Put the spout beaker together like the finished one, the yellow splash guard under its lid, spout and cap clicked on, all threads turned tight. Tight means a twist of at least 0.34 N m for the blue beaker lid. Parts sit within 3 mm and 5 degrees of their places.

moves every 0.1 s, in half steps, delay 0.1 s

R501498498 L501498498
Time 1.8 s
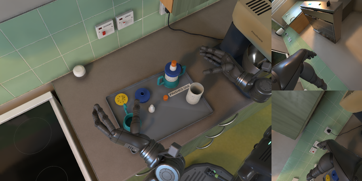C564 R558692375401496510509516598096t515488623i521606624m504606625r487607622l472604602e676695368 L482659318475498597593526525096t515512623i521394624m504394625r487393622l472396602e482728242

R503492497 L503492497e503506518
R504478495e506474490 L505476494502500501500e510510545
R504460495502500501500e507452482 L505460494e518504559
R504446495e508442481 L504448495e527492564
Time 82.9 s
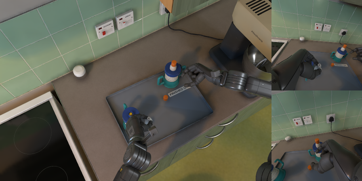C564 R548739381429570488483500599021t515521624i516572625m506543574r490540566l479539560e660719338 L499735336555571543562499422004t515467624i516442626m506454563r490458556l478458551e463718223

L434502541502522501500
L454510530502516501500
L474512515502510501500
L489504504
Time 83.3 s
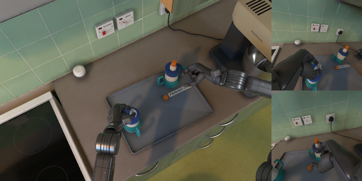C564 R548740382429570488483500599021t515521624i516572625m506543574r490540566l479539560e660719338 L487736344561571535550499414004t515467624i516442626m506454563r490458556l478458551e466721229

R501496496
hold
hold
hold
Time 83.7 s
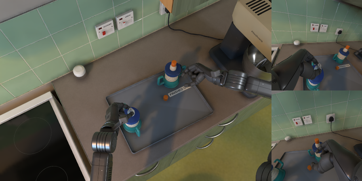C564 R548739381429570488483500599021t515521624i516572625m506543574r490540566l479539560e660719337 L486737344561571535550500413004t515467624i516442626m506454563r490458556l478458551e466722229

hold
hold
L498496496
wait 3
L498504499
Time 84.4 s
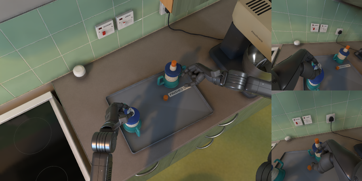C564 R548740381429570488483500599021t515521624i516572625m506543574r490540566l479539560e660719337 L486737344561571535550500413004t515467624i516442626m506454563r490458556l478458551e466722229

L500510500
L500514500
L501514498
L500512497
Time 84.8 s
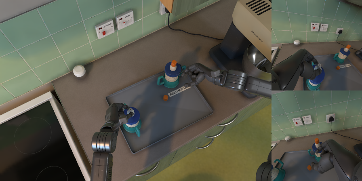C564 R548740381429570488483500599021t515521624i516572625m506543574r490540566l479539560e660719338 L486739345561571535550500413004t515467624i516442626m506454563r490458556l478458551e466723229

L501510496
L500508497
L500508497t503488496i502511496r500499500
L500504497
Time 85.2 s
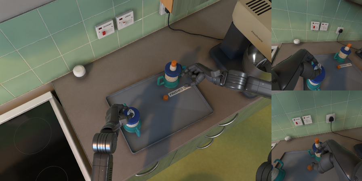C564 R548740381429570488483500599021t515521624i516572625m506543574r490540566l479539560e660719338 L486742345561571535550500413004t515467624i516442626m506454563r490458556l478458551e466725229

hold
hold
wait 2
L501504496t502481493i502519493m500501500
L501510496t503473489i504527488
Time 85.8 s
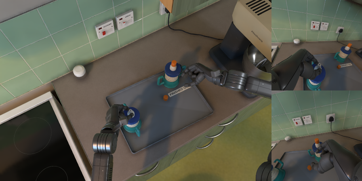C564 R548740381429570488483500599021t515521624i516572625m506543574r490540566l479539560e660719337 L486742345561571535550500413003t516466624i516442626m506454563r490457556l478458551e466725229

L500516497t503472488i505527487
L500522497
L500530497497500500500
L500536497i504527487
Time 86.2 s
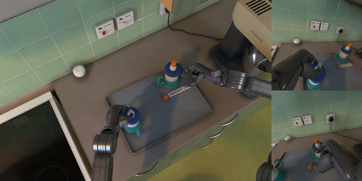C564 R548739381429570488483500599021t515521624i516572625m506543574r490540566l479539560e660719338 L486743345561570536550501413002t518466624i517442625m506455563r490457556l478458551e466726229

L500542497e502512501
L500548497e502514501
Le502512501
L501544498
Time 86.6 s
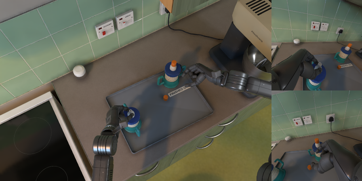C564 R548739381429570488483500599021t515521624i516572625m506543574r490540566l479539560e660719337 L486744345562569538550502413002t519465624i517442625m506455563r490457556l478458551e466727228

L501530498
L501514498
L501500498
L501486498
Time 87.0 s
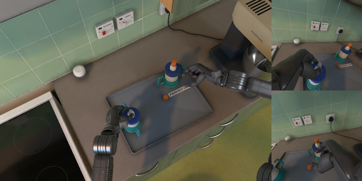C564 R548740381429570488483500599021t515521624i516572625m506543574r490540566l479539560e660719337 L486744345561570536550501413002t518465624i516442626m506455563r490457556l478458551e466726229

L500486497
hold
hold
hold
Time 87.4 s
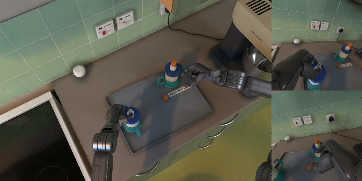C564 R548740382429570488483500599021t515521624i516572625m506543574r490540566l479539560e660719338 L486742345561571535550500413002t516465624i516442626m506455563r490457556l478458551e466725229

hold
hold
L500502497
L501504496t503479492i504522491
L501504496t501493498i501508498
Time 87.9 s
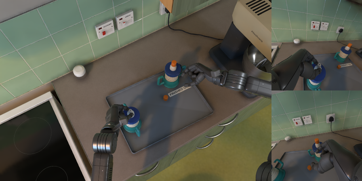C564 R548739381429570488483500599021t515521624i516572625m506543574r490540566l479539560e660719337 L486743345561571535550500413002t516465624i516442626m506455563r490457556l478458551e466725229

Lt500501500i500499500
Lt500501500
Lt500502500i500499500
Lt500502500i500498500
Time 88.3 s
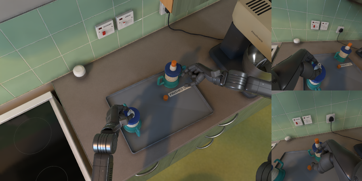C564 R548739381429570488483500599021t515521624i516572625m506543574r490540566l479539560e660719337 L486743345561571535550500413005t516467624i516439626m506455563r490457556l478458551e466725229

Lt500505499i499494499m500500502r500501501l500501501
Lt499507500i499492499m500501505r500500503l500500503
Lt499505500m500501504r500501504l500501503
Li500497500m500501507r500501503l501502506
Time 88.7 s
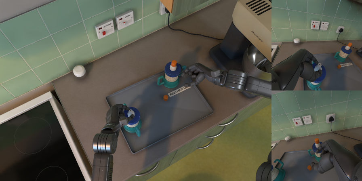C564 R548740381429570488483500599021t515521624i516572625m506543574r490540566l479539560e660719338 L486743345561571535550499413015t516474624i515432625m506456567r490458559l478459554e466725229

Lr500503504
Lm500500505r500502504l500500503
Lr500502503l500500502
Lm500500502r500500502
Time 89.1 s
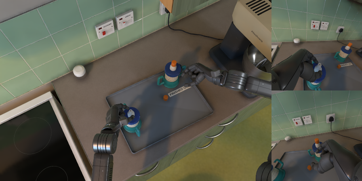C564 R548740381429570488483500599021t515521624i516572625m506543574r490540566l479539560e660719338 L486743345561571535550499413016t515475624i515431625m506457573r490461564l478461559e466725229

Lr500500502
R498500496 L498494496
R491520495 L486474488m500499501r500499501
R484544494 L473448480501496498500r500499501
R478566492 L466426469503484497500e482456469
R471578491 L468414460504470498500
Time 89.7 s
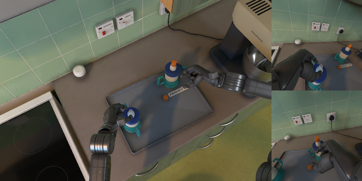C564 R546744381429570488483500599021t515521624i516572625m506543574r490540566l479539560e659719338 L483738343561571536551500414016t515475624i515431625m507457574r490460566l478461559e465723227

R469582490 L472406453505464497500
R471582491e465496523 L473408451504462495500e487470471
R472568493e465504523 L474408453504462495500e492444457
R474554494 L476412457505462494500e495432456
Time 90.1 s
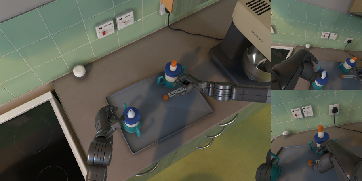C564 R540762380429570488483500598021t515521624i516572625m506543574r490540566l479539560e654716342 L476720335552568551570501428016t515475624i515431625m507456574r490460566l478461559e461713218

R482526493 L479416459505466497500e498438465
L484438466503474497500
R501498498 L490460478501484498500
L498486490501494498500
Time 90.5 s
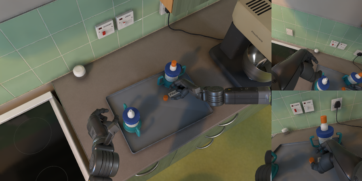C564 R536769379429570488483500599021t515521624i516572625m506543574r490540566l479539560e649717345 L471702327539565566586500449016t515475624i515431625m507456574r490460566l478461559e460700210

L500498497
hold
hold
hold
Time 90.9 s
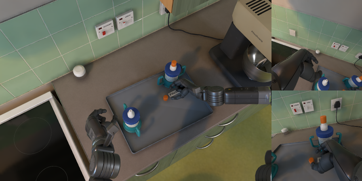C564 R536769379429570488483500599021t515521624i516572625m506543574r490540566l479539560e649717345 L470702327538564566587500450016t515475624i515431625m507456574r490460566l478461559e460700210

hold
hold
L503500497
R500498497
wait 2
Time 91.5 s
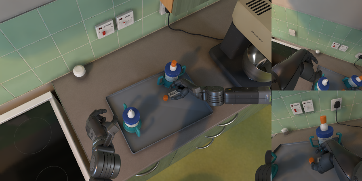C564 R536769379429570488483500599021t515521624i516572625m506543574r490540566l479539560e649717345 L471702327538564566586500450016t515475624i515431625m507456574r490460566l478461559e460700210

hold
R487518494
R471536491t500503500i500498500
R468540492t500505500i500496500
R477530494
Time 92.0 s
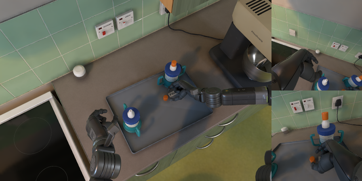C564 R532775378429570488483500599020t515523624i516571625m506543574r490540566l479539560e643717348 L471702327538564566586500450016t515475624i515431625m507456574r490460566l478461559e460700210

R488514495t500504500i500496500
Rt500504500i500496500
Rt500504500i500496500
Rt500504500i500496500
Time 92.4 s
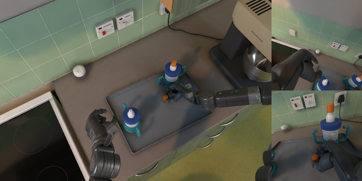C564 R530778378429570488483500599013t515527624i516567625m506543574r490540566l479539560e641718349 L471702327538564566586500450016t515475624i515431625m507456574r490460566l478461559e460700210

R500498497t500504500i500495500
Rt500501500i500499500
Rt500504498i500495498m500500499r500500499l500500499
Rt500509497i501491497m500500497r500500497l501500497
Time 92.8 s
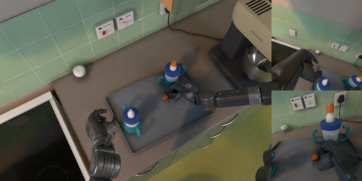C564 R530778378429570488483500599009t515530625i516565626m506543574r490540566l479539560e641718349 L471702327538564566586500450016t515475624i515431625m507456574r490460566l478461559e460700210

R500494497t500511497i501489497
R497472495i501491497m500500497r500500497l501501497
R492446491t501511497i501490497m500500497r500500497l501500497
R484422484m500500497l501500498e503476500
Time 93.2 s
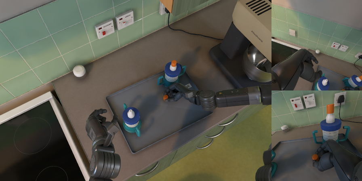C564 R530776378429570488483500599008t515531624i515563625m506544571r490540563l479539557e641717349 L471702327538564566586500450016t515475624i515431625m507456574r490460566l478461559e460700210

R478406479m500500497r500500497l500500498e499472502
R474400475e490470502 Le501498498
R471402476500500500500m500500497r500501497l500500498e485468503
R468400473
